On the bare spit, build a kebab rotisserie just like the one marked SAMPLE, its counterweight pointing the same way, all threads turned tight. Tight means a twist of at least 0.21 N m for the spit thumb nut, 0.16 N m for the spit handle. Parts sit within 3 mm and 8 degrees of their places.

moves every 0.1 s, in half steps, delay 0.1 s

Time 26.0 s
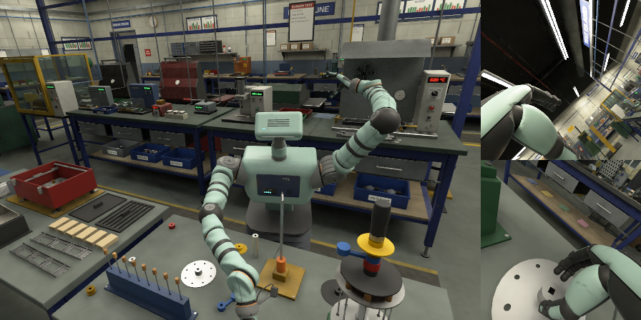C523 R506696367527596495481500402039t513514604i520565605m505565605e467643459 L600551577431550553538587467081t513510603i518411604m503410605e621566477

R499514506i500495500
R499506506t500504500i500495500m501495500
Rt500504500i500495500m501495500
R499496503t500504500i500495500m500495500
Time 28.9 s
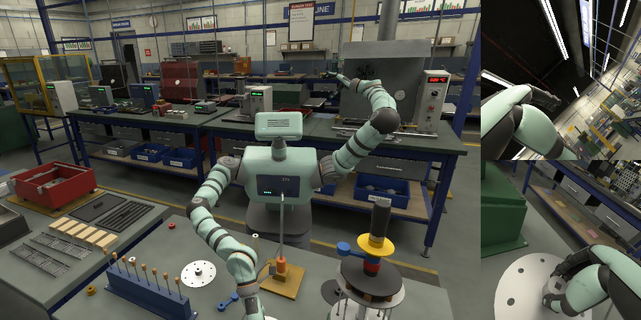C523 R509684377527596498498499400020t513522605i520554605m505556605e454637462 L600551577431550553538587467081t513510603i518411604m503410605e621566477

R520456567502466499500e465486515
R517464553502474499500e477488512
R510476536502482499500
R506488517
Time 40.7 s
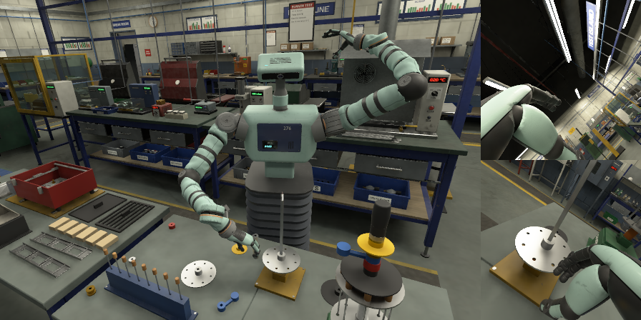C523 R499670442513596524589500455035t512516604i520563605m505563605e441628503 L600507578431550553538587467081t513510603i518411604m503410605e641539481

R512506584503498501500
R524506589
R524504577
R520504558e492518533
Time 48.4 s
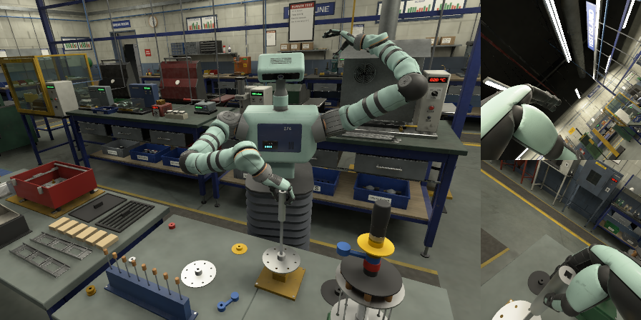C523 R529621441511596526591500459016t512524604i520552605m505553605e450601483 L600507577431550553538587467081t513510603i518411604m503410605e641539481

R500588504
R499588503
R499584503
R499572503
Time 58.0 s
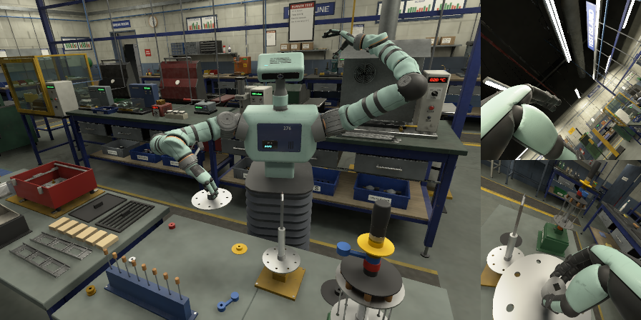C523 R473613447522596516557501418020t513521605i520553606m505555605e413592519 L600507577431550553538587467081t513510603i518411604m503410605e641539481

R597458489500516500500
R595458490500516500500
R595458490499518498500e544476438
R595458490497518499500e553474434
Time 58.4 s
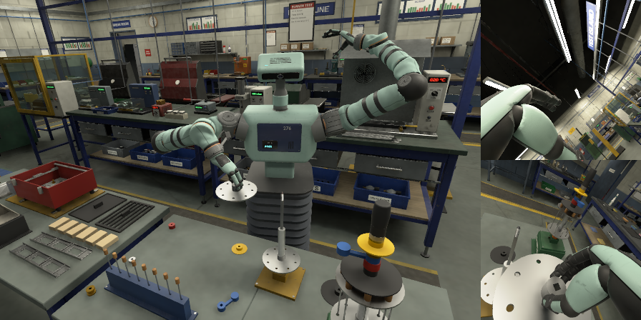C523 R494605445524596514546501411020t513521605i520553606m505555605e420586506 L600507577431550553538587467081t513510603i518411604m503410605e641539481

R596458492497516499500
R595458490500516500500
R592462490500516500500
R578484494499516498500t503521493i498489496
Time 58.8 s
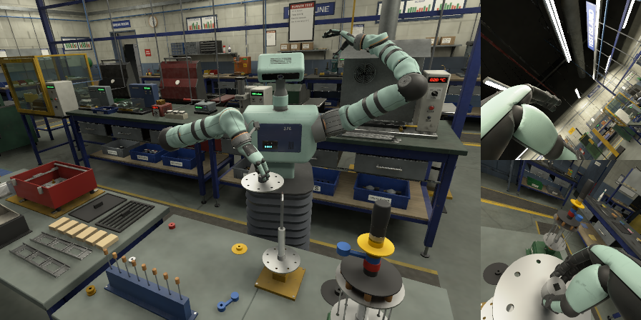C523 R516596442526596510534501406020t513521605i520553606m505555605e433578492 L600507577431550553538587467081t513510603i518411604m503410605e641539481

R556510496497516499500
R529534498497514499500
R508544502499510498500
R498528504
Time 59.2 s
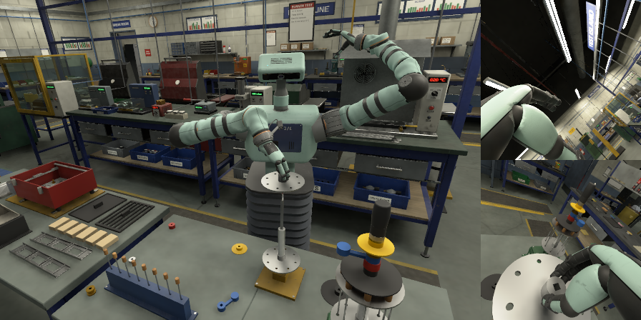C523 R529598440527596506523500403020t514521605i520553605m505555605e443575485 L601507577431550553538587467081t513510603i518411604m503410605e641539481

R495508503
R498498504
hold
hold
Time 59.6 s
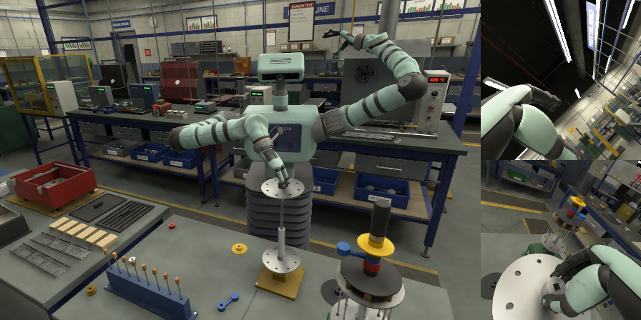C523 R529602440527596506521500402020t514521604i520553605m505555605e443577485 L600507577431550553538587467081t513510603i518411604m503410605e641539481

hold
hold
hold
hold
R496508505500498500500
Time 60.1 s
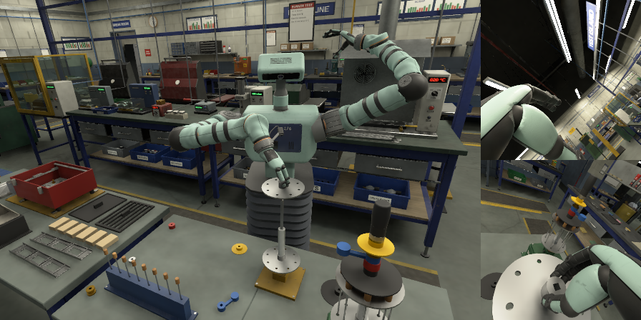C523 R529602440527596506521500402020t514521604i520553605m505555605e443577485 L600507577431550553538587467081t513510603i518411604m503410605e641539481

R494520506500496500500
R496524505500496500500
R497524502
R499524503
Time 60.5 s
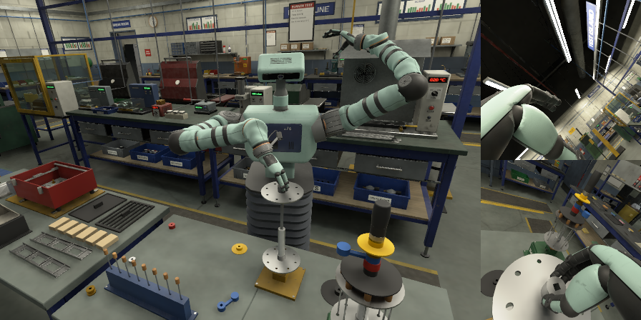C523 R528607441527596507523500403020t514521604i520553605m505555605e442580485 L600507577431550553538587467081t513510603i518411604m503410605e641539481

R499524503t501521493m500490496
R498524504
R498522504
R498518504
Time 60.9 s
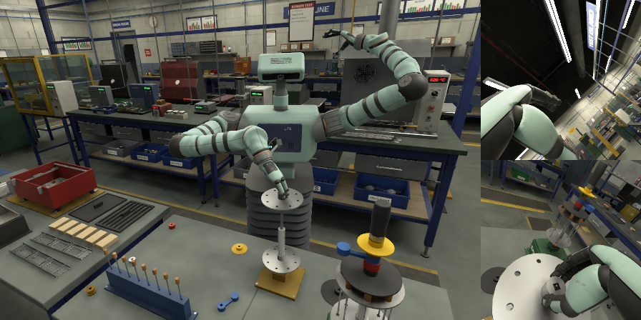C523 R528613441527596507523500403020t514521604i520553605m506555605e442584486 L601507577431550553538587467081t513510603i518411604m503410605e641539481

R498512504e503520501
R498506504e504514500
hold
hold
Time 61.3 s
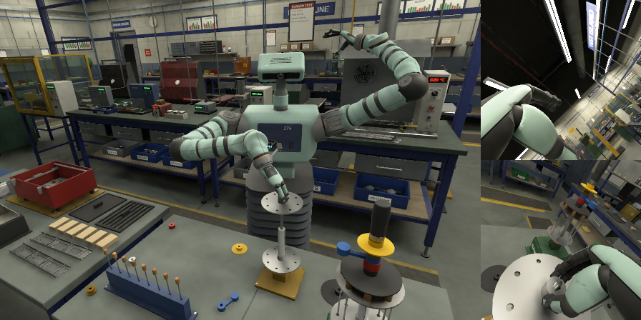C523 R528616441527596507523500403020t513521604i520553605m506555605e442588486 L601507577431550553538587467081t513510603i518411604m503410605e641539481

hold
R498518504
R498544504
R499570503
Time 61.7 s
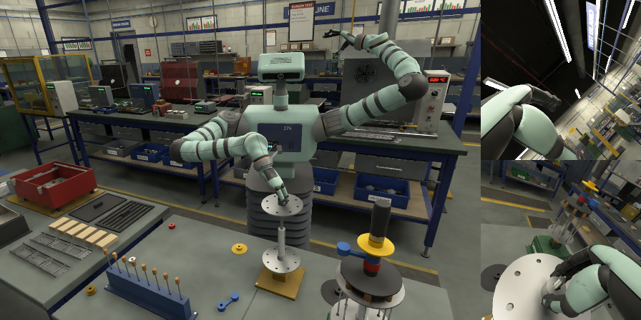C523 R528620441527596507523500403020t513521604i520553605m506555606e442589486 L601507577431550553538587467081t513510603i518411604m503410605e641539481

R498586504
R498582504
R498568504
R498544504
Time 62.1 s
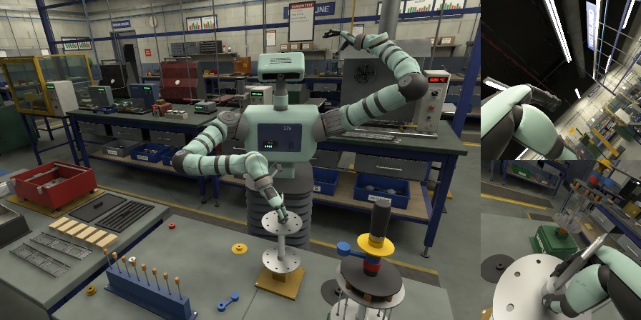C523 R529636441527596507524500403020t513521604i520553605m506555606e442601488 L600507577431550553538587467081t513510603i518411604m503410605e641539481

R498522504
hold
hold
hold
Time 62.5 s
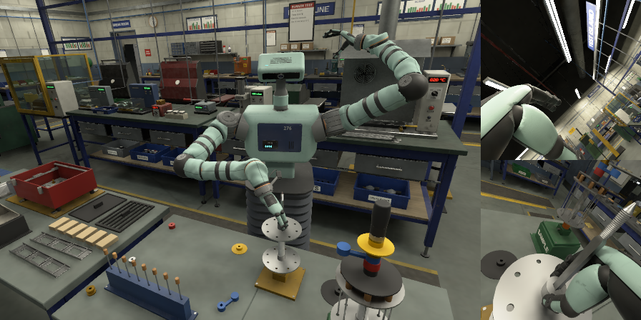C523 R529642441527596507523500403020t513521604i520553605m506555606e442606489 L601507577431550553538587467081t513510603i518411604m503410605e641539481

Rt501516495i498492497m499492497
Rt500506499i499497499m500497499
Rt500499500i500501500m500501500
Rt500499500i500501500m500501500
Rt500498500i500501500m500502500
Rt500498500i500502500m500502500
Rt500495500i500507500m500506500
Rt500493500i500510500m500508500
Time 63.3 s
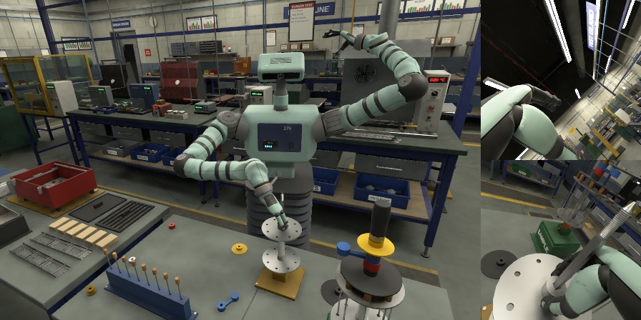C523 R528642441527596507523500403027t513518605i520557606m506558606e442606489 L600507577431550553538587467081t513510603i518411604m503410605e641539481

Rt500496500i500507500
hold
R498492501m499500500
R493478500
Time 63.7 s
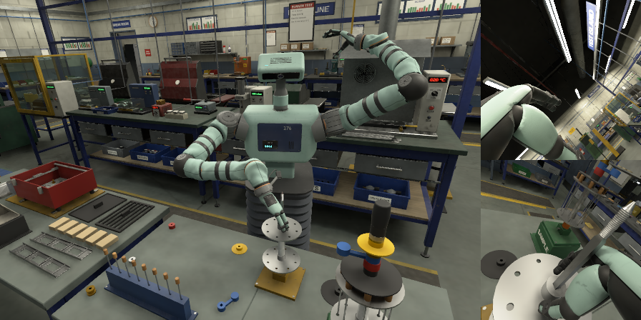C523 R528642441527596507523500403039t513514605i520565606m506566606e442606489 L600507577431550553538587467081t513510603i518411604m503410605e641539481

R482462497
R454456493
R425462490t499503500i500496500m500496500
R406480492499504503500t499505500i500494500m500494500
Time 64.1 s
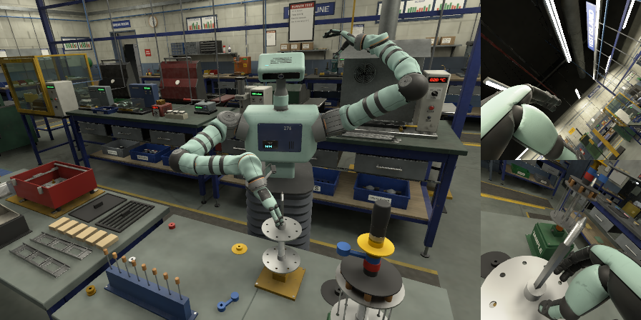C523 R521635439527596506523500403038t513514605i520565606m505565606e438601491 L601507577431550553538587467081t513510603i518411604m503410605e641539481

R397498500500508504500t500505500i500494500m500494500
R394506504501508506500t500505500i500495500m500496500
R396508503500508507500t500501500i500498500
R398506502500510507500t500506499i499496499m500496499
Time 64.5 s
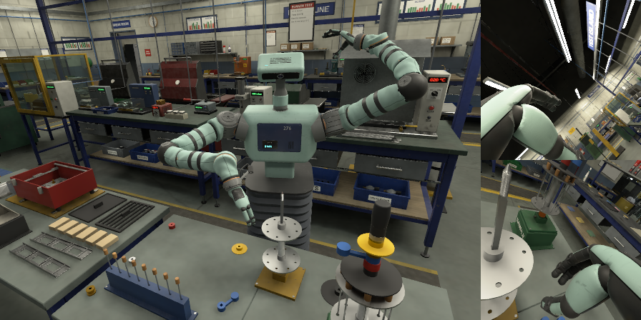C523 R499635438524597505518501402026t513519605i520558606m505558606e425597502 L600507578431550553538587467081t513510603i518411604m503410605e641539481

R396508503500510507500t500502500i500499500m500499500
R396508503500508507500
R396508503501508506500i500501500m500501500
R396508503500510504500
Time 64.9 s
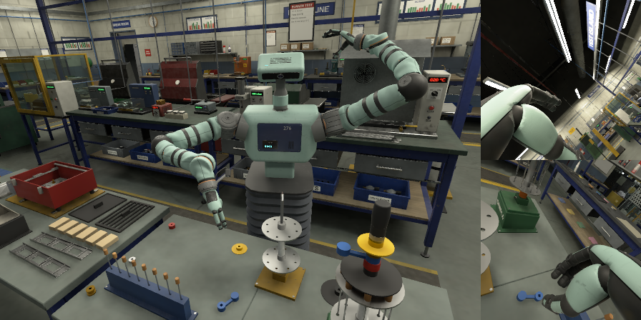C523 R476637438520598503512501401022t513521604i520557606m505557606e416594514 L600507578431550553538587467081t513510603i518411604m503410605e641539481

R396508503499510506500
R396508503500508507500
R398508502500508507500
R398508502500510507500
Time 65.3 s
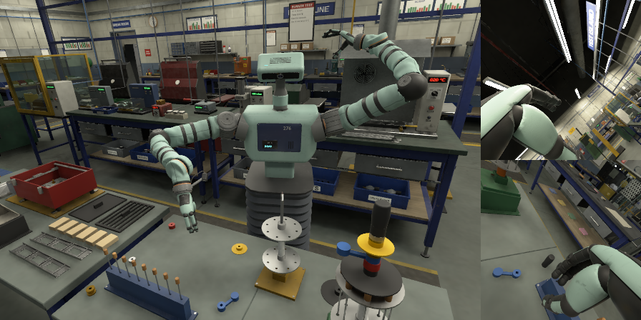C523 R452639439516599502505502400023t513521605i520557605m505557605e410590525 L600507578431550553538587467081t513510603i518411604m503410605e641539481

R396508503500510507500
R397508505500510507500
R399508504500510507500
R398506502500510507500
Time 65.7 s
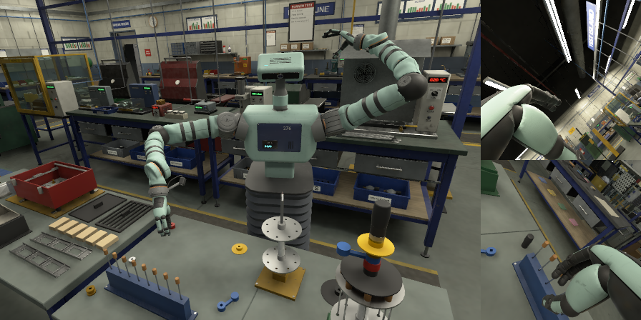C523 R429642439511599501498502400023t513521605i520557605m505557605e408588532 L600507578431550553538587467081t513510603i518411604m503410605e641539481

R398506502500508507500
R399508504500508507500
R399508504500510507500
R398508502500510507500
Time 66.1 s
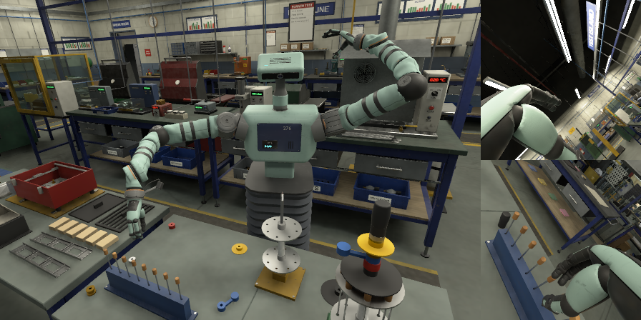C523 R406644439507600501491502400023t513521605i520557605m505557605e408589534 L600507578431550553538587467081t513510603i518411604m503410605e641539481

R398508502500510507500
R399508504498510508500
R402506502498508508500
R418506501500508507500
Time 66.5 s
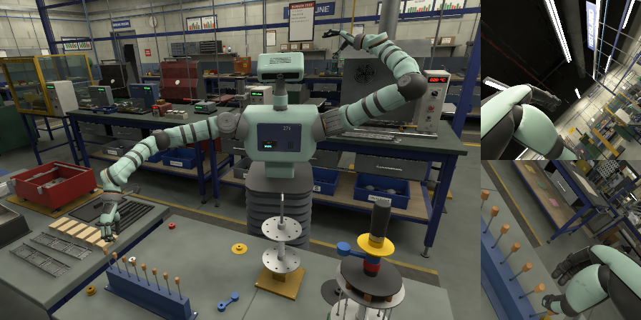C523 R383647439503600500484501401023t513521605i520557605m505557605e409592531 L600507578431550553538587467081t513510603i518411604m503410605e641539481

R442504501
R471500502
R494496501499502503500
hold
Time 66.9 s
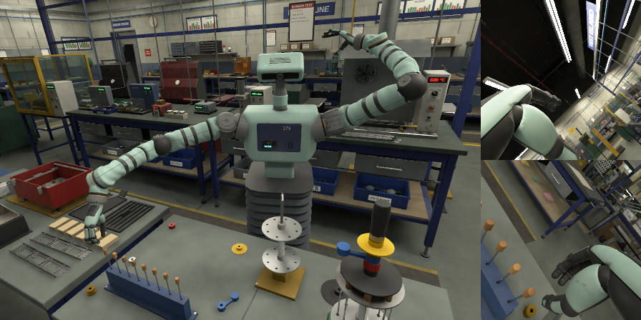C523 R372648439501600500481500402023t513521605i520557605m505557605e411596525 L600507577431550553538587467081t513510603i518411604m503410605e641539481

hold
hold
hold
hold
R503496498
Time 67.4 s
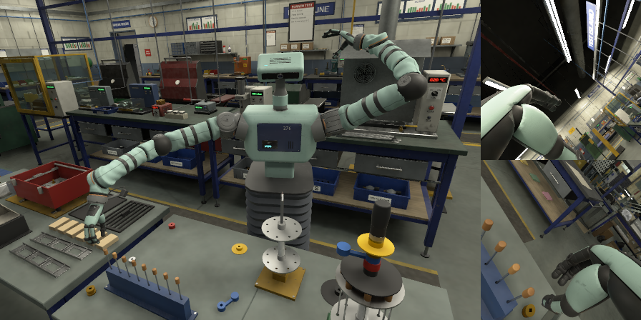C523 R372648439500600500481500402023t513521605i520557605m505557605e411596525 L600507578431550553538587467081t513510603i518411604m503410605e641539481

hold
hold
hold
R509518504
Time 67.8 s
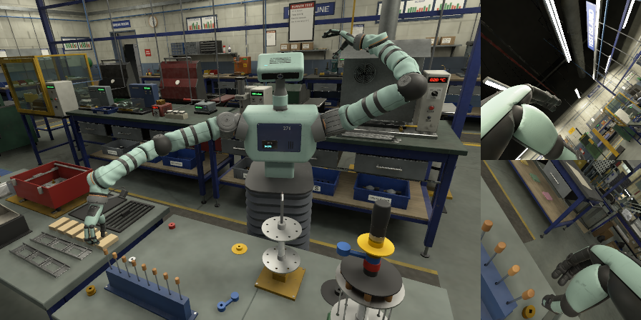C523 R372648439500600500481500402023t513521605i520557605m505557605e411596524 L600507578431550553538587467081t513510603i518411604m503410605e641539481

R515540502
R513544502
R508538502t500503500i500498500m500497500
R506534501t500506500i500495500m500495500
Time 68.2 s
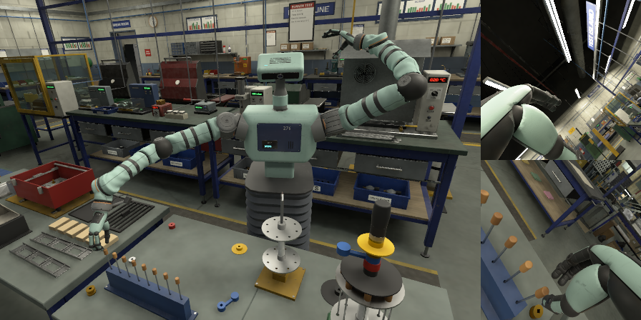C523 R374656439500600500481500402023t513521605i520557605m505557605e412599525 L600507578431550553538587467081t513510603i518411604m503410605e641539481

R503526501m500495500
R504514502t500505500i500495500m500495500
Rt500505500i500495500m500495500
Rt500505500i500495500m500494500
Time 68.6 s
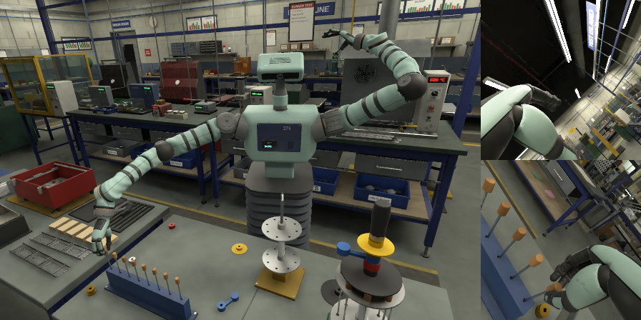C523 R375662439500600500481500402011t513527605i520551605m505551606e413602524 L600507577431550553538587467081t513510603i518411604m503410605e641539481

Rt500500499i500495500m500499500
Rt500500499i500495500m500500499
Ri500494500
Rt500505499i500499499m500497499
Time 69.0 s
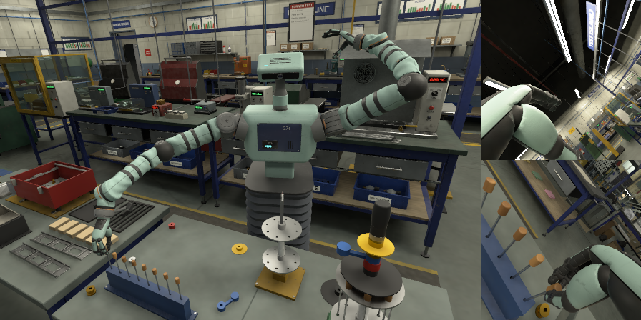C523 R375661439500600500481500402008t513527604i520546606m505550606e413602524 L600507578431550553538587467081t513510603i518411604m503410605e641539481

Rm500496499
hold
hold
hold
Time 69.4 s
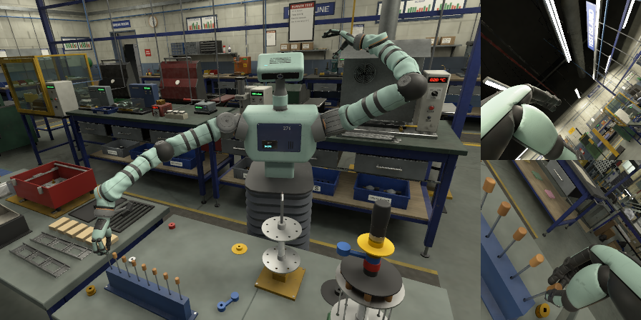C523 R375661439500600500481500402006t513529604i520546605m505549606e413602524 L600507578431550553538587467081t513510603i518411604m503410605e641539481

hold
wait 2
R500474504
R500448504
R501426502
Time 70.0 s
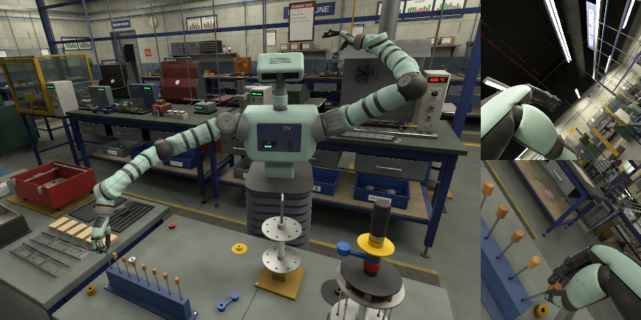C523 R374658439500600500481500402006t513529604i520546605m505549606e413601525 L600507577431550553538587467081t513510603i518411604m503410605e641539481

R503410501
R503404501e491450508
R501402502e492450503
R501398502500494500500
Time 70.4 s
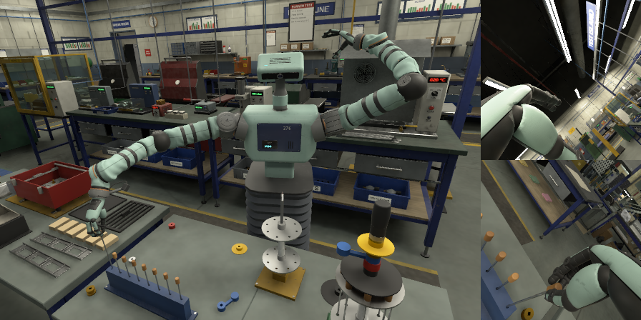C523 R375639439500600500481500402006t513529604i520546605m506549606e410592527 L600507578431550553538587467081t513510603i518411604m503410605e641539481

R503396501500490500500
R506396501500488500500
R512398504500486500500
R531414504502486499500
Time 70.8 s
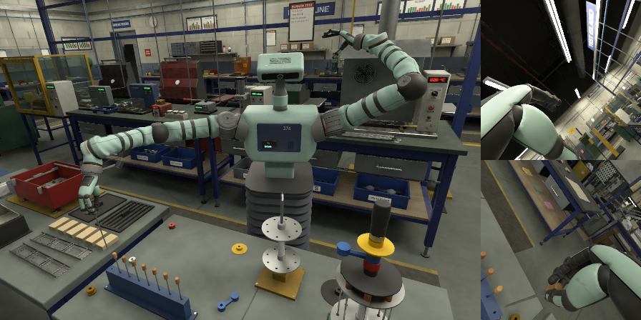C523 R375617439500600500488500401006t513529604i520546605m506549606e410583527 L600507577431550553538587467081t513510603i518411604m503410605e641539481

R552434503502486499500
R573456504500486500500
R593474506499486498500
R604482508499486498500
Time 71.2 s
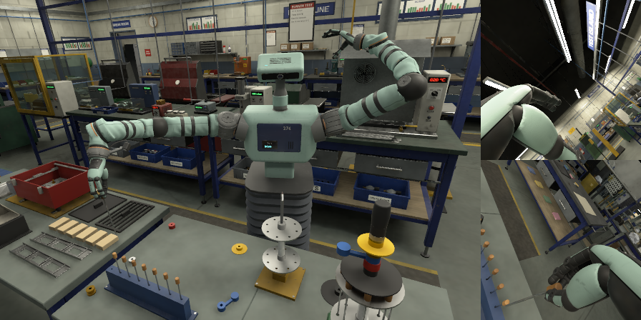C523 R388605440499600500499500400006t513529604i520546605m506549606e409577529 L600507577431550553538587467081t513510603i518411604m503410605e641539481

R609488508499486498500
R610490507501486497500e499484517
R610490507501484497500
R610490507501484497500
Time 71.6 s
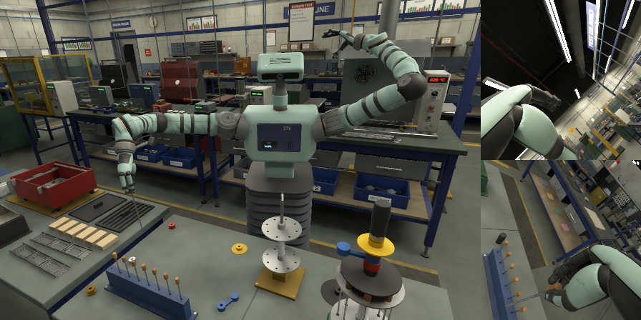C523 R411603441499600500509500400006t513529604i520546605m506549606e408574535 L600507578431550553538587467081t513510603i518411604m503410605e641539481

R610490507501486497500
R610490507501486497500
R610490507501484497500
R610490507501484497500
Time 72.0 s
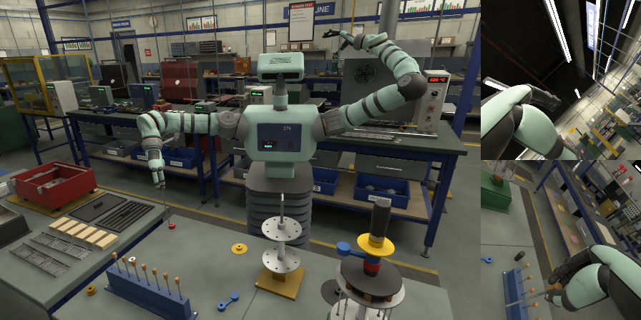C523 R435601443499600500520500402006t513529604i520546605m506549606e408572534 L600507578431550553538587467081t513510603i518411604m503410605e641539481

R610490507499486498500
R610490507500486500500
R610488507502484499500
R607488506501484497500
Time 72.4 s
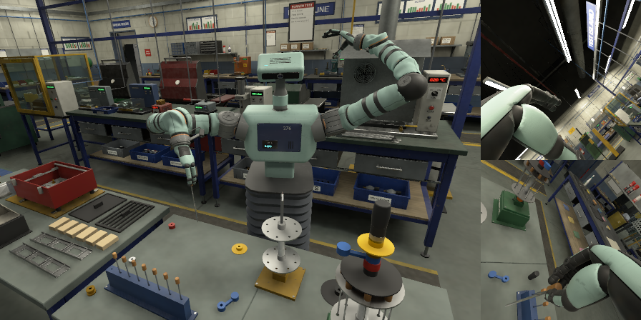C523 R456599444499600500530500404006t513529604i520546605m506549606e411573526 L600507578431550553538587467081t513510603i518411604m503410605e641539481

R607490506499486498500
R609490508499486498500
R607488509500486500500
R607488509500486500500
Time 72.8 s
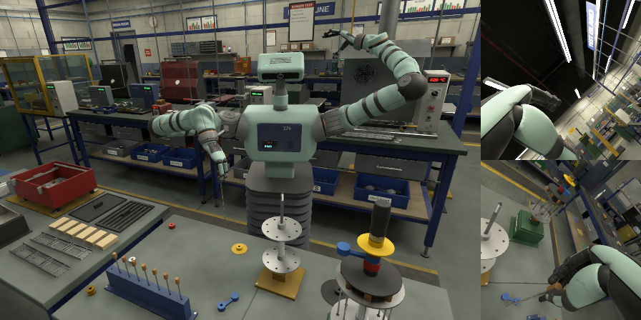C523 R483597445500600500541500409006t513529604i520546605m506549606e416572513 L600507577431550553538587467081t513510603i518411604m503410605e641539481

R609488508501484497500
R609488508501484497500
R602490510499486498500
R584490507499490498500
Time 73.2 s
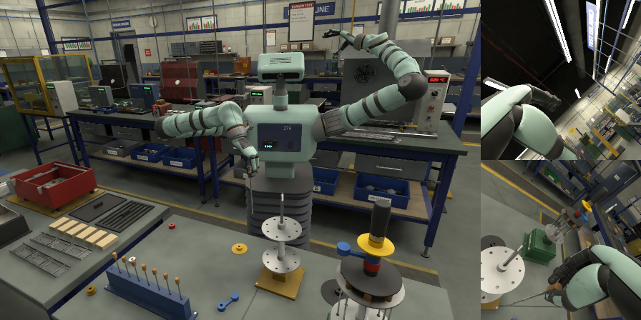C523 R507595446500600501551501414006t513529604i520546605m506549606e428570498 L600507577431550553538587467081t513510603i518411604m503410605e641539481

R563490506499492498500
R534494505
hold
hold
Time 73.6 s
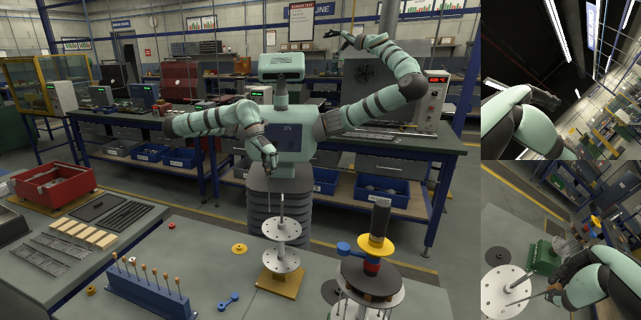C523 R518595447500600500555500417006t513529604i520546605m506549606e437567490 L601507577431550553538587467081t513510603i518411604m503410605e641539481

hold
hold
hold
R499498503
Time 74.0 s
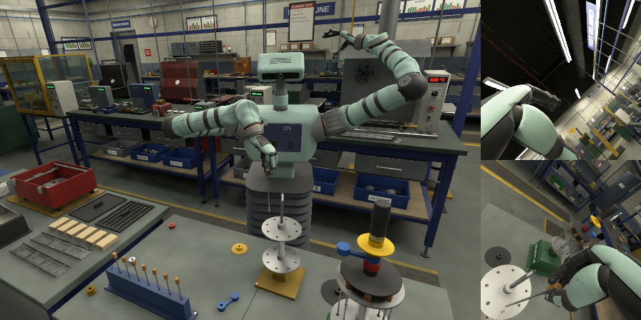C523 R518595447500600500555500417006t513529604i520546605m506549606e437568490 L600507577431550553538587467081t513510603i518411604m503410605e641539481

R498498504
hold
hold
R497498502
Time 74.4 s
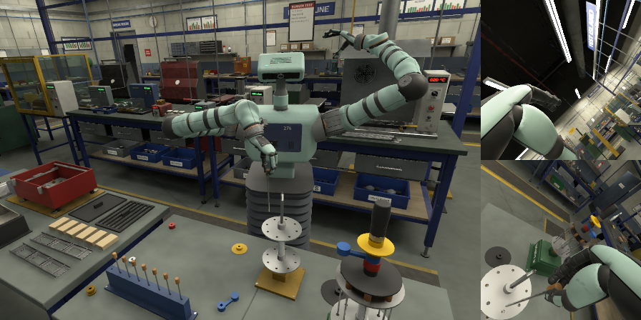C523 R518595447500600500555500417006t513529604i520546605m506549606e437568491 L600507577431550553538587467081t513510603i518411604m503410605e641539481

hold
R498504501498500501500
R497518502495500503500
R495528503493500504500
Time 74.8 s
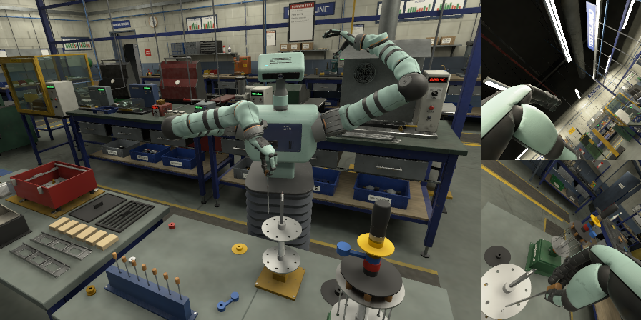C523 R518596447500600499555500417006t513529604i520546605m506549606e436568491 L600507577431550553538587467081t513510603i518411604m503410605e641539481

R495534503495500503500
R497532502497498502500
R497528502
R499522503
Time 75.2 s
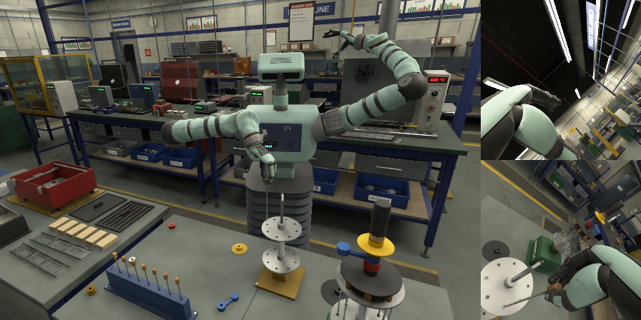C523 R517603447497600496556498417006t513529604i520546605m506549606e435572491 L600507577431550553538587467081t513510603i518411604m503410605e641539481

R499516503
R499508503
hold
hold
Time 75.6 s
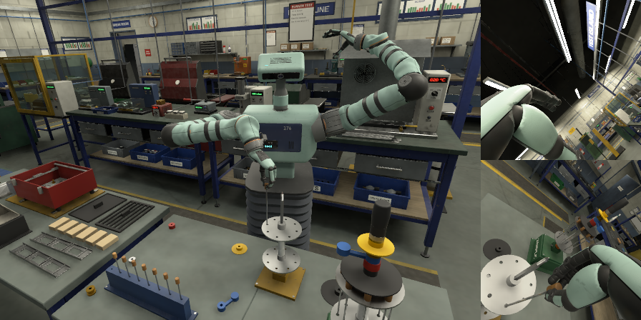C523 R517607447497600496556498417006t513529604i520546605m506549606e435575491 L600507577431550553538587467081t513510603i518411604m503410605e641539481

hold
R498514504
R499534503
R499550503500502500500
R499562503
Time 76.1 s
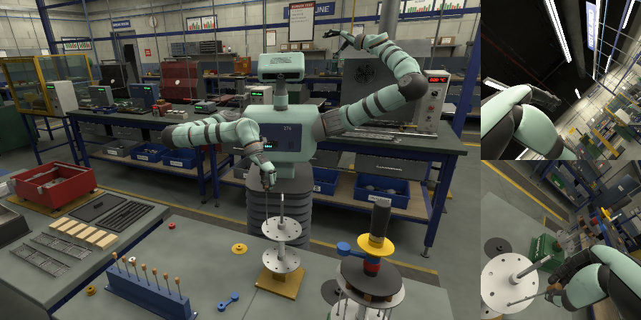C523 R517611447497600496556498417006t513529604i520546605m506549606e435578491 L600507578431550553538587467081t513510603i518411604m503410605e641539481

R499568503
R498570504e500562504
R499568506e501562506
R500564504e500550507
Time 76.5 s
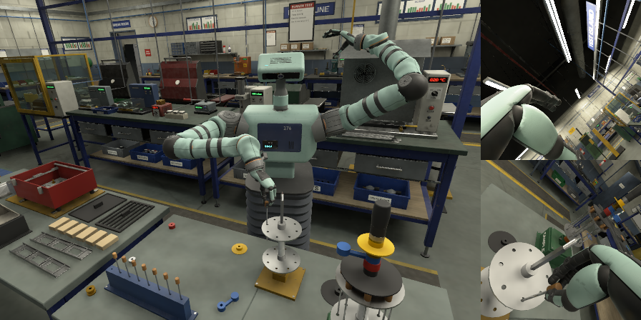C523 R517626447497600496555498417006t513529604i520546605m506549606e434589491 L600507577431550553538587467081t513510603i518411604m503410605e641539481

R499552503
R499538503
R499524503
R499514503
